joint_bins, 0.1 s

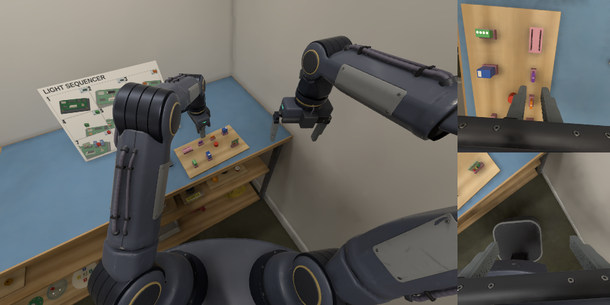R joints -9 9 10 95 -21 83 22, 403 -190 251, 0 0 -100, 0 -100 0, 110. L joints -31 54 -35 69 8 66 126, 579 113 79, 0 0 -100, 86 52 0, 22. Torso joints 446. Camera 47 -1 651, 60 0 -80, -1 -100 0

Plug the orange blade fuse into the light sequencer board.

128 128 128 128 128 128 128 255 128 135 129 118 130 131 132 51 128
